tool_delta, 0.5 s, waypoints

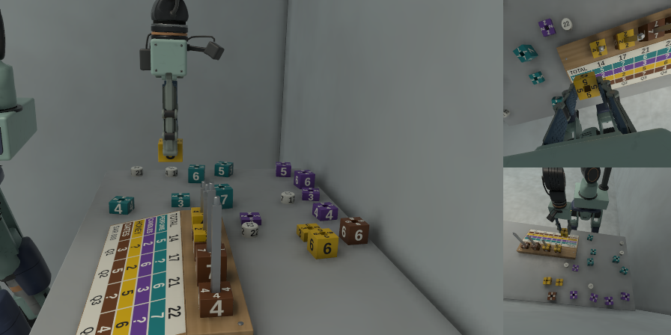R -144 190 837, 0 100 0, 13 0 -99, 43. Base. Camera 1197, 1 27 96, 100 -4 0

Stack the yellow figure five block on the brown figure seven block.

R556682457499500497490 B500500500
